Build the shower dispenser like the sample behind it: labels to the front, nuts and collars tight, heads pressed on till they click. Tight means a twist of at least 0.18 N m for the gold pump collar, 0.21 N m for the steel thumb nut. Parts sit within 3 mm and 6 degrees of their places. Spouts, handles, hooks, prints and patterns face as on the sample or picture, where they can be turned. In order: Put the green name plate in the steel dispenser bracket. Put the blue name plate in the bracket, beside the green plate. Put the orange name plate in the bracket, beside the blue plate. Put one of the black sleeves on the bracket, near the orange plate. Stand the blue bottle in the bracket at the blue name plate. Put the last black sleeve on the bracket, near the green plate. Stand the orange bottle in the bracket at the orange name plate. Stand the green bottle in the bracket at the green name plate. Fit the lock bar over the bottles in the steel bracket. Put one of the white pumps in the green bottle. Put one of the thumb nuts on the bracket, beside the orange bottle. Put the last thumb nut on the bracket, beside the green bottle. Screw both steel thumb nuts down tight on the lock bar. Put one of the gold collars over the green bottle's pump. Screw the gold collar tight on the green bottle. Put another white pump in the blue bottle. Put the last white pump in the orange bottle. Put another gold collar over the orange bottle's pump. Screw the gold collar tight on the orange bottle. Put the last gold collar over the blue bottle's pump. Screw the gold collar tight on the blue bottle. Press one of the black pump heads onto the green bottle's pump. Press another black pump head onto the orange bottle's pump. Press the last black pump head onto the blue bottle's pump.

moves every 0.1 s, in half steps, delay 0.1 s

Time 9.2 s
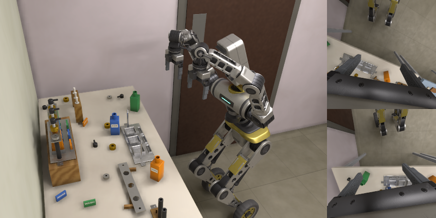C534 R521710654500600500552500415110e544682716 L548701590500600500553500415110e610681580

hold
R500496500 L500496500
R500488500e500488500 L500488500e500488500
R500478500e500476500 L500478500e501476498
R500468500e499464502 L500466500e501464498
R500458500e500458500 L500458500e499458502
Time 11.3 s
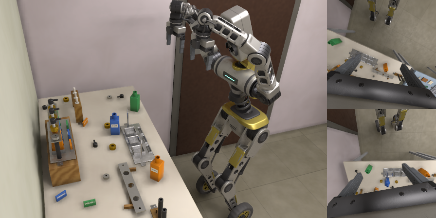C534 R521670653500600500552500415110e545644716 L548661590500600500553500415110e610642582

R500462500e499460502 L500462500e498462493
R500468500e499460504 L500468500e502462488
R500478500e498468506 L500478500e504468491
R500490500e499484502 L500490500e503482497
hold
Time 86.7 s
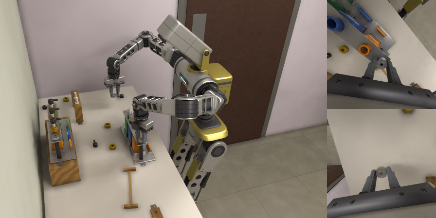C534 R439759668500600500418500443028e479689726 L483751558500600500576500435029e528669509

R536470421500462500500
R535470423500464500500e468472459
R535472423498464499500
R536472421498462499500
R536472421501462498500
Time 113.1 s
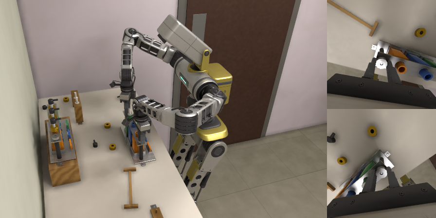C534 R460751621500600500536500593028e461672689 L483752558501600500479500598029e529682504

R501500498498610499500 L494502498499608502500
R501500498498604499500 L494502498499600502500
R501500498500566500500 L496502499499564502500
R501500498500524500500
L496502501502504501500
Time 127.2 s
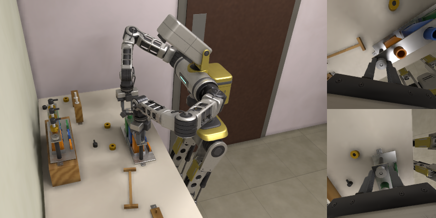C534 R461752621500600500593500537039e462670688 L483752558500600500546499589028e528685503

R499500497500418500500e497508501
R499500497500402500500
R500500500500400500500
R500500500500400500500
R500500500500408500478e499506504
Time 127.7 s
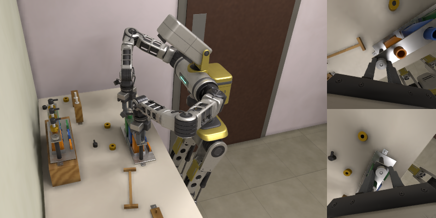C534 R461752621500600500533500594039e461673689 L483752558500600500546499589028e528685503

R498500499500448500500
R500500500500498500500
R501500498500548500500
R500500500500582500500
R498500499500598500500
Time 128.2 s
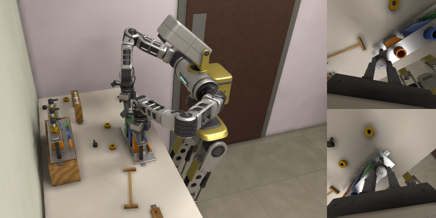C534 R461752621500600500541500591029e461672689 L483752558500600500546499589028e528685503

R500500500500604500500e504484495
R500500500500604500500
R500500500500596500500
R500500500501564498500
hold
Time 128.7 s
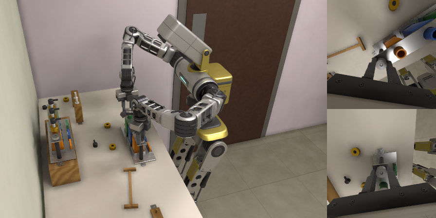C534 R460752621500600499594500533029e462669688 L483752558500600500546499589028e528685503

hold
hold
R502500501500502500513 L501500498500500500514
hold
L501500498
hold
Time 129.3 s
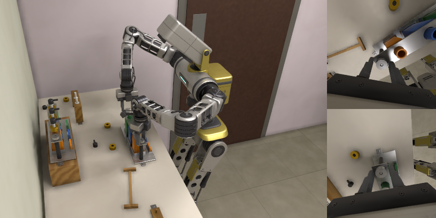C534 R461752621500600499595500530041e462669688 L483752558500600500546500589042e529685503

R498486499500498500500 L500488500
R498462499500496500500 L500470500
R489452500500480500515 L503452486500488500500e515474499
R473458503500452500500 L508440465500468500500
R463474504500432500500e502502507 L511448445500452500500
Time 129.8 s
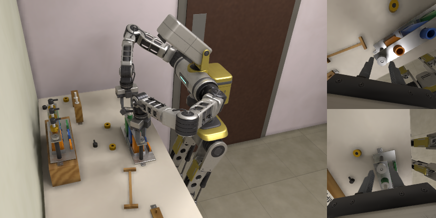C534 R459744621500600499591500541056e463668691 L483745556500600500540500592042e533681502

R459492503502426501500 L514472435500440500500
R459506503502426501500 L515492427498434499500
R461514503500426500500 L516498425498432499500
R460518505499424502500 L515498427500434500500
R460520505499424502500 L515498427500434500500e554506485
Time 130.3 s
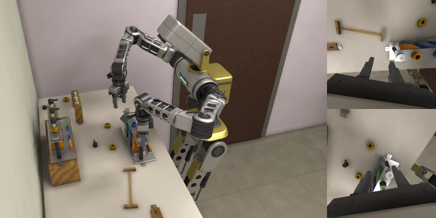C534 R448744622501600500545500589056e461673691 L487739537500600500483500599042e548682496

R458522504500426500500 L516500425500434500500
R458528504500426500500 L516500425498434499500
R461536503500424500500 L515498427498432499500
R461546503500424500500 L515498427500432500500
R463562504499432502500e489532488 L514506437500444500500
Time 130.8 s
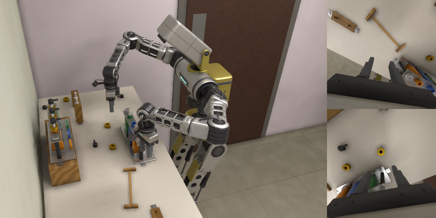C534 R437752624501600500477500597056e458681690 L491738517500600500428500570042e560686493

R469580504499444502500 L509520456498462499500
R478580503500460500500 L503522478498480499500
R491570501500480500500 L501512492500492500500
R498546499
R500520500
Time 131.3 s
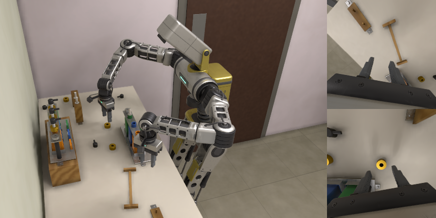C534 R431771624500600501443500582056e456690686 L493742509500600500413500549042e563687493

hold
R500500500500500500500
hold
R500506500
R500516500
R500528500
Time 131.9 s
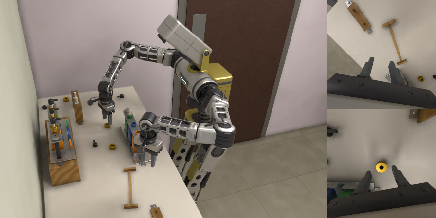C534 R431773624500600500443500582056e456691686 L493742509500600500413500550042e563687493

R498536499
R498536499
R500528500500498500500
R500514500
R500506500
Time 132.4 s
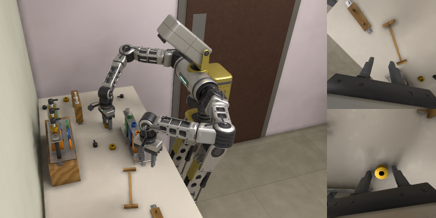C534 R431781624500600500443500582056e456695684 L493742509500600500413500550042e563687493

hold
hold
R500498500500500500466
hold
R500500500
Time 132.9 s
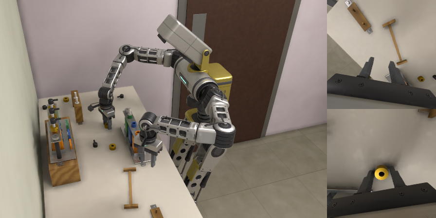C534 R431781624500600500443500582034e456695684 L493742509500600500413500550042e563687493

hold
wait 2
R500478500
R502454501
R508426496500494500500
R515408493500486500500e508448513
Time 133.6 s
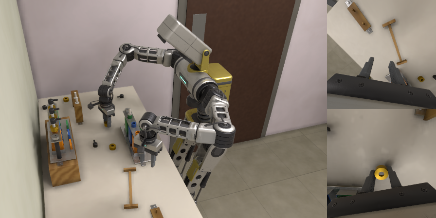C534 R431775624500600500442500582034e456691686 L493742509500600500413500550042e563687493

R528400487500476500500
R540406482501466498500
R553416476501454498500
R563424471500444500500
R573432466500436500500
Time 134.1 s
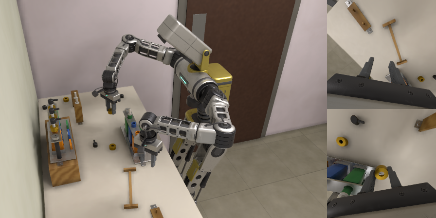C534 R442750619500600500420500560034e459679688 L493742509500600500413500550042e563687493

R576438463501432498500
R576440463501430498500e505466472
R576446465500434500500
R558470474500450500500
R538496483501468498500
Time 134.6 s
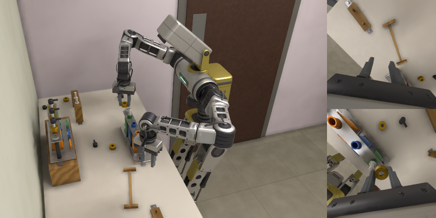C534 R462734610499600500400499502034e460671681 L493742509500600500413500550042e563687493

R515506493501486498500
hold
R500500500
hold
R500502500
R500512500
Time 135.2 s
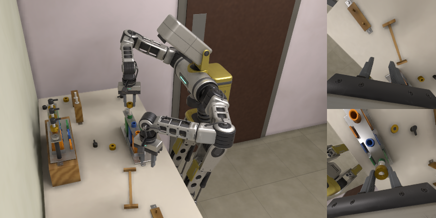C534 R465735609500600501400500493034e459672680 L493742509500600500413500550042e563687493

R500522500
R500526500
R498530499
R500540500
R500548500
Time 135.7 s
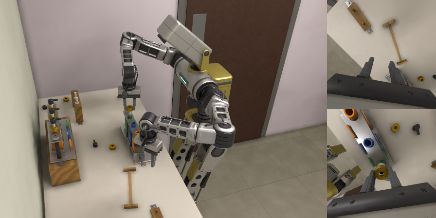C534 R465742609500600501400500493034e458675679 L493742509500600500413500550042e563687493

R500540500
R500526500
R500512500
R500504500
hold
hold
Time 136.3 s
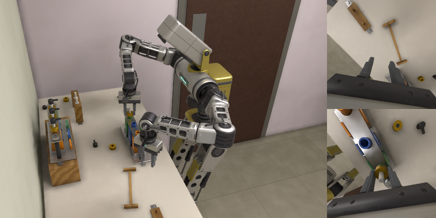C534 R465748609500600500400500493034e457678678 L493742509500600500413500550042e563687493

R500504500500542500500
R500504500500588500500e503486497
R500504500500606500500
R500504500500608500500
R500504500500608500500
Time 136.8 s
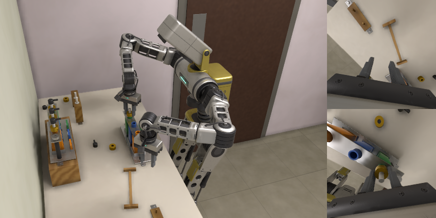C534 R465748608500600500419500559034e458676678 L493742509500600500413500550042e563687493

R500504500500608500500e506482496
R500504500499608502500
R500504500499604502500
R499504502500580500500
R499502502500552500500
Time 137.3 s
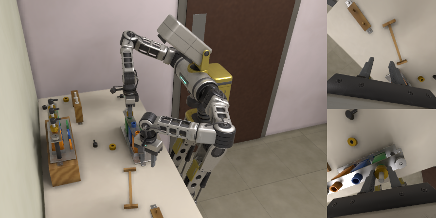C534 R465749608500600500496500600034e459672677 L493742509500600500413500550042e563688493

R500502500500540500500
R500502500500538500500
R500502500500536500500
R499502502500540500500
R499504502500566500500
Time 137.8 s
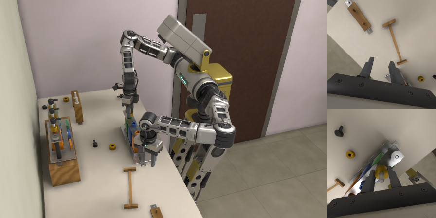C534 R465749608500600500531500595034e460671677 L493742509500600500413500550042e563688493

R500504500500588500500e507480492
R500504500500576500500
R500502500500552500500
R499502502500538500500
R499502502500536500500
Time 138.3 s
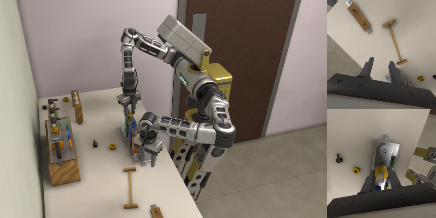C534 R465749608500600500578500562034e461667675 L493742509500600500413500550042e563687493

R500502500500536500500
R500502500500534500500
R500502500500522500500
hold
hold
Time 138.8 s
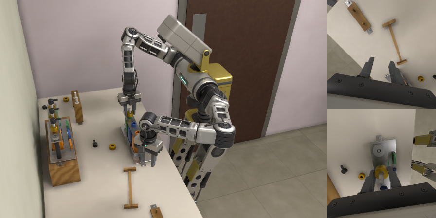C534 R465749608500600500590500543034e461666675 L493742509500600500413500550042e563687493

R499502502500492500511
R499500502500478500500
R500500500500446500500
R500498500500414500500
R500500500500398500500
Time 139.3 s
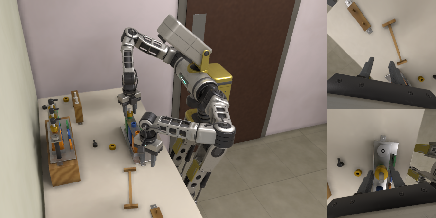C534 R465749608500600500568500573045e460668676 L493742509500600500413500550042e563687493

R500500500500396500500
R500500500500394500500e495512502
R500498500500394500500
R500500500500396500500
R500500500500396500500
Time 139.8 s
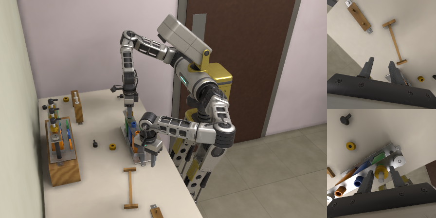C534 R465749608500600500478500598045e459673677 L493742509500600500413500550042e563687493

R500500500500394500500
R500500500500394500500
R500500500500396500500e497510501
R500500500500396500500
R500500500500394500500
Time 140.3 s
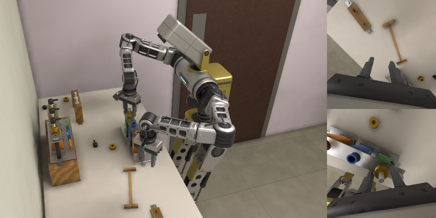C534 R465748608500600500407500537045e458676678 L493742509500600500413500550042e563687493

R500500500500394500500
R500500500500396500500
R500500500502396501500e499506497
R500500500502394501500
R500500500501394498500
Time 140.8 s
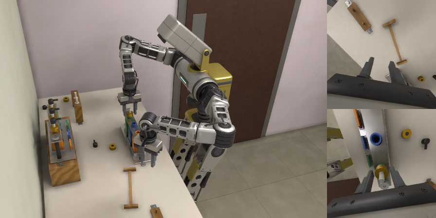C534 R465748608499600500417500444045e457680679 L493742509500600500413500550042e563687493

R500500500501396498500
R498500499500396500500e499506504
R500500500500396500500
R500500500500394500500
R500500500501394498500
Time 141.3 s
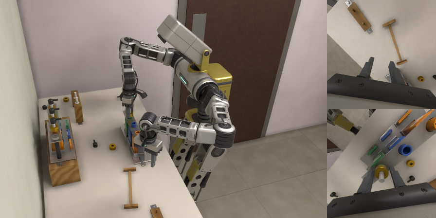C534 R465748608500600500500500400045e456683679 L493742509500600500413500550042e563687493

R500500500500396500500
R500502500500396500500e499504502
R500500500500394500500
R500500500500394500500
R500500500500404500478
